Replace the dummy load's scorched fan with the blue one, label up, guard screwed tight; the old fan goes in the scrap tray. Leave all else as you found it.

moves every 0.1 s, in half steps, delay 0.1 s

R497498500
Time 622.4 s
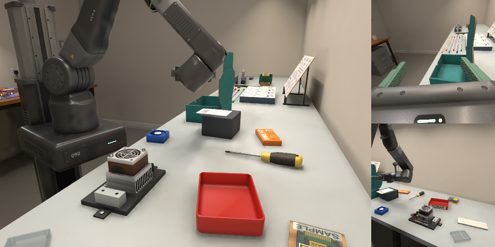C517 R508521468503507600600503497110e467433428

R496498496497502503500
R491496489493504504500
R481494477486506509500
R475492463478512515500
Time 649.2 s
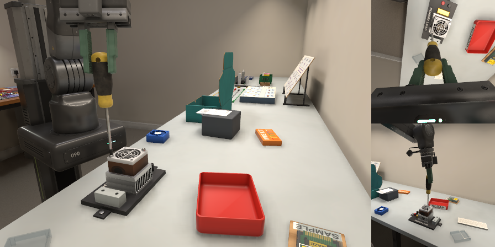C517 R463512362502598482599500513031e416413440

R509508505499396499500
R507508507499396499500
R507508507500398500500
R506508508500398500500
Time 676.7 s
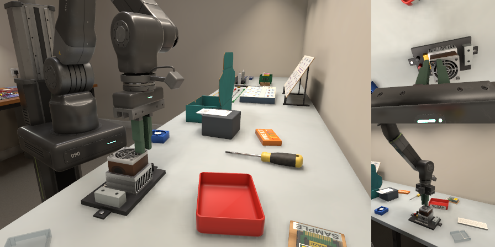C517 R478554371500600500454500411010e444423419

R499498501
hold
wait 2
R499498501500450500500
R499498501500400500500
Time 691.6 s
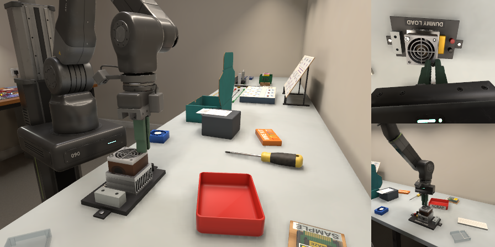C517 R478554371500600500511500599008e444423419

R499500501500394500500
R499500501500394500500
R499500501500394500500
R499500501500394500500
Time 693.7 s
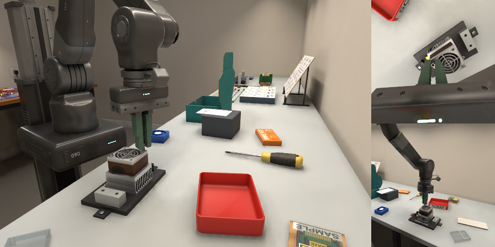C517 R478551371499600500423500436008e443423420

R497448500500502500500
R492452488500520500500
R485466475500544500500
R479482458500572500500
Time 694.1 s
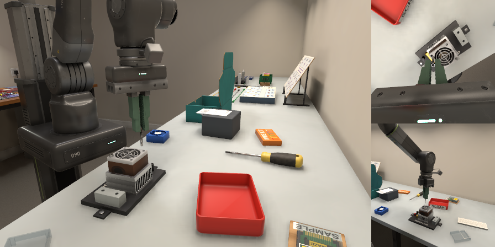C517 R477541369500600500416500445008e437420424

R474494446500594500500
R471500440500602500500
R471502440500604500500
R476510450499606501500
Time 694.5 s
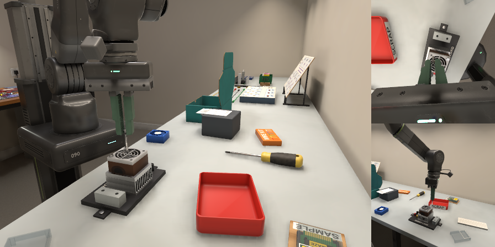C517 R471540357500600501401500513008e436421419

R480522462499606501500
R488542481499604501500
R496556493500600500500
R500558500500586500500
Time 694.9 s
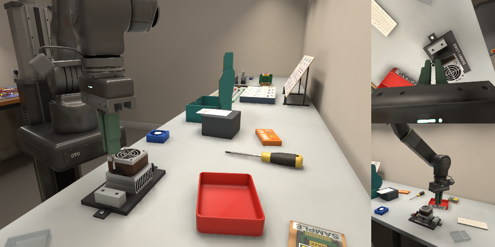C517 R468547350500600501440499580008e438424411

R499550501499568499500
R499534504499538499500
R499518504500514500500
hold
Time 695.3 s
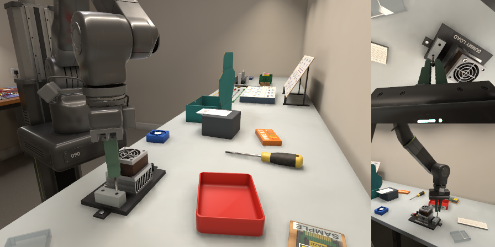C517 R468556350500600500476500597008e442428406

hold
R499498501
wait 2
R499500501
R500502500
R500504500
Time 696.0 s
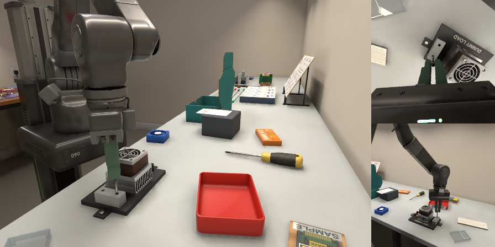C517 R468557350500600500478500598008e443428405

R499506501
R499506501
R499504501
hold
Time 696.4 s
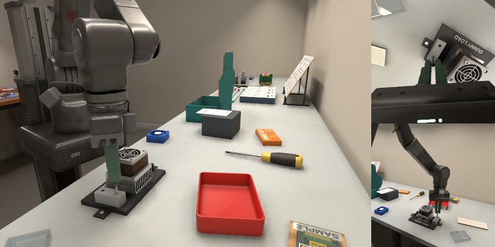C517 R468559350500600500478500597008e444429404

hold
hold
R499506501
R499516501
R499520501
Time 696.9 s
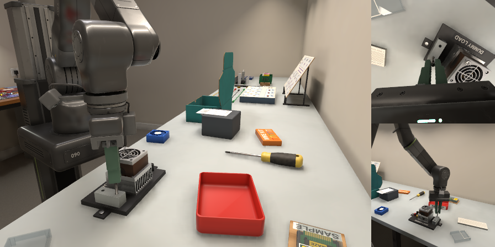C517 R468560350500600500478500597008e444430404

R499518501
R499510501
hold
hold
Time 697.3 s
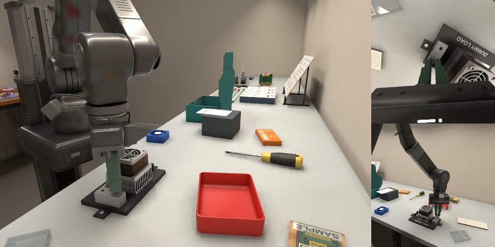C517 R468563350500600500478500597008e446431402

R499498501500500500510
R500498503500500500508
hold
hold
hold
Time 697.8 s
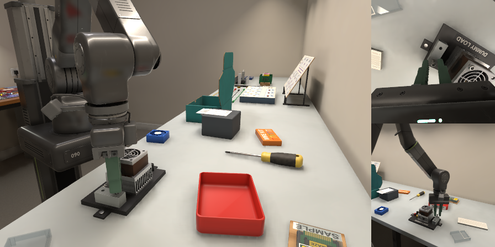C517 R468563350500600501478499597018e446431402

hold
hold
hold
R499494501500504500500
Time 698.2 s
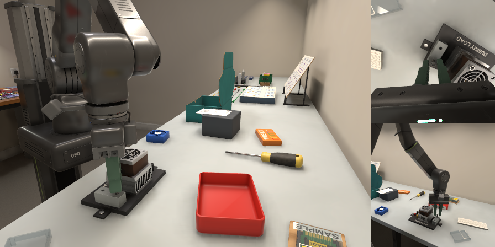C517 R468563350500600501478500597016e446431402

R497488503500514500500
R497480503500534500500
R499476504499554501500
R497476506499574501500
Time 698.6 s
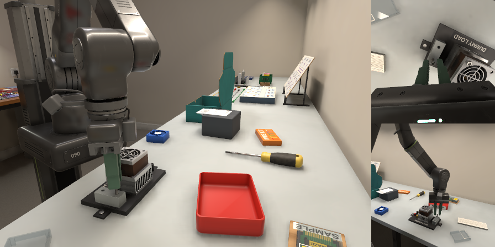C517 R468561350500600501491499600016e445430403

R496478507500590500500
R496478507499600499500
R499478507500602500500
R499476507500600500500
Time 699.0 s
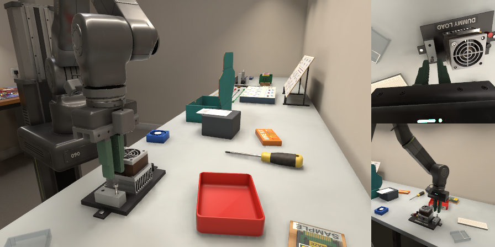C517 R467556351500600500553500585016e442428407

R496476507500600500500
R496478507500600500500
R496478507500602500531
R496480510500602500500
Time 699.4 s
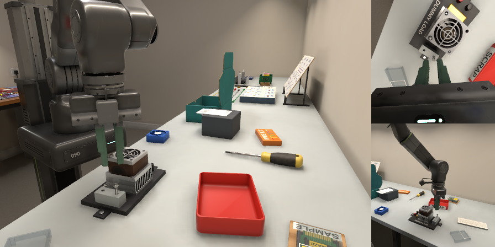C517 R467551352500600500597500524016e440425410

R496484513500600500500
R495488514499600499500
R492490517500600500500
R492492520500600500500
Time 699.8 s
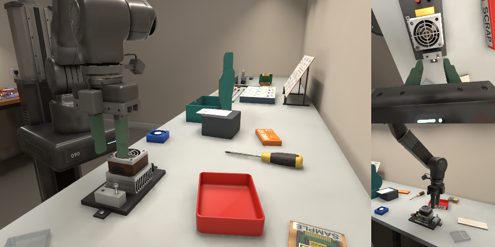C517 R466548355500600500587500450047e438423413

R491494522500602500500
R491496522500602500500
R491496522500600500500
R491496522500600500500
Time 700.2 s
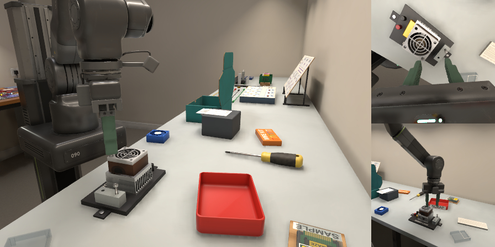C517 R465547359500600500527500404047e436421416

R491498522500596500500
R494504519500582500500
R495508514500564500500
R497510509500540500500
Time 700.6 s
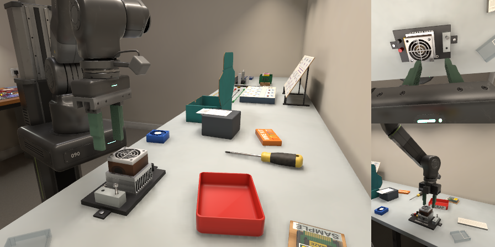C517 R463547363500600500458500409047e434420419

R499510504500518500500
R499506501500506500500
hold
hold
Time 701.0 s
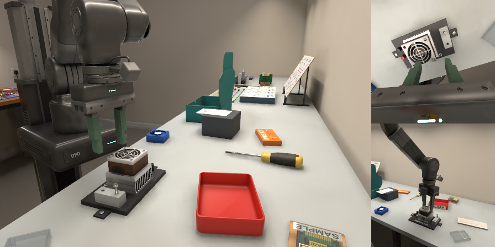C517 R463549364500600500441500419047e435421418

R499502501500500500469
R499506501
R499510501
R499514501
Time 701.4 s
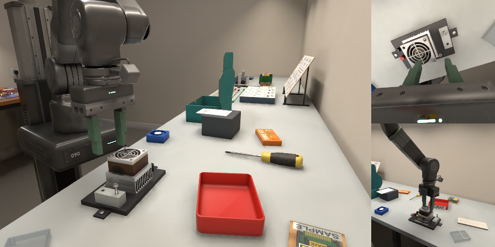C517 R463550364500600500441500419043e435421418

R499514501
R499512501
R499508501
R499504501
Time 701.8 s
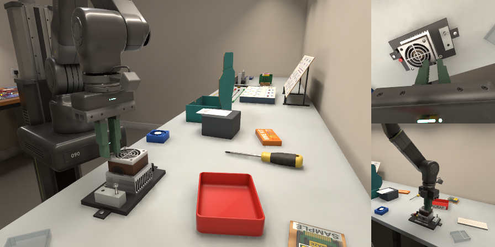C517 R462553364500600501441500419016e437422416

hold
hold
R500500503497500500484
hold
R499498501500500500500
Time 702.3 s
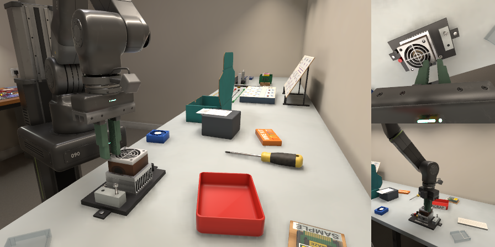C517 R462554364500600500441500419016e437422416

hold
hold
hold
R499498501500450500500
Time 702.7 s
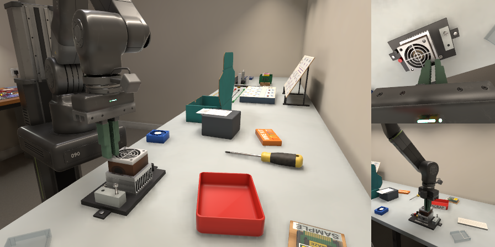C517 R462554364500600500441500419007e437422416

R499498501500400500500
R499498501500384500500
R499498501500382500500
R500500503500382500500
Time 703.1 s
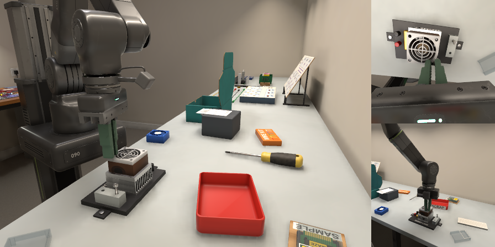C517 R462554364500600500497500400007e437422416

R500500503500382500500
R500500503500382500500
R500500503500382500500
R499500504500384500500
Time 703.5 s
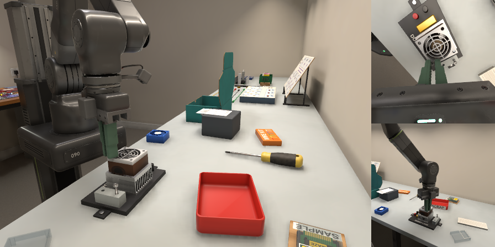C517 R462553364500600499576499435007e437422416

R499500504501384501500
R499500504501382501500
R499500504500382500500
R499500504500382500500
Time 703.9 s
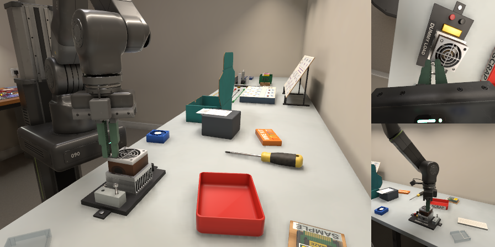C517 R463553364500600500598500519007e437422416

R497500503501382501500
R496500504501382501500
R496500504500382500500
R496500504500382500500
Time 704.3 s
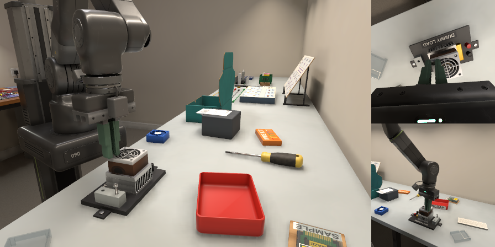C517 R463553364500600500556500583007e437422416

R497500503500382500500
R496500502499382501500
R496500502499382501500
R496500502500382500500
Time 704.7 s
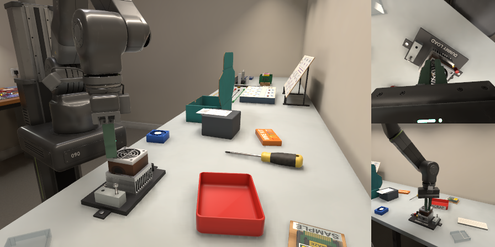C517 R463553364500600500460500592007e437422416

R496500502500382500500
R496500502499382501500
R497500500499382501500
R497500500500384500500
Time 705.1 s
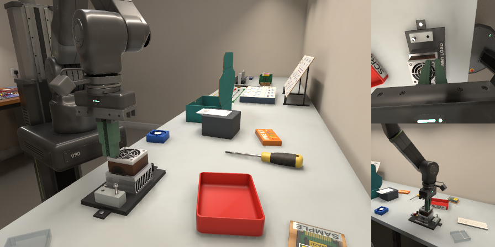C517 R463553364500600500403500525007e437422416

R497500500500390500510
R497500500500426500506
R499500501500468500500
R499502501500494500500
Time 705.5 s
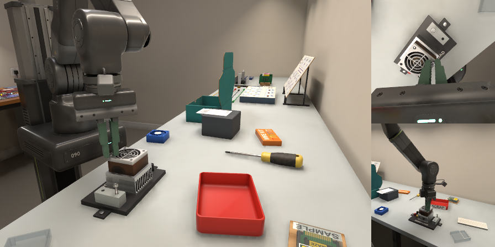C517 R463553364500600500412500452013e437422416

R500500500500516500500
R499498501500558500500
R499498501499596501500
R499500501499612501500
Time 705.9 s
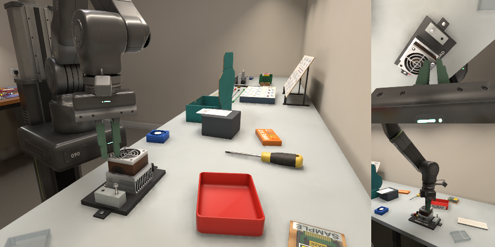C517 R462554364500600500405500467013e437422416

R499500501500616500500
R499498501499618499500
R500498500500618500500
R500498503500616500500
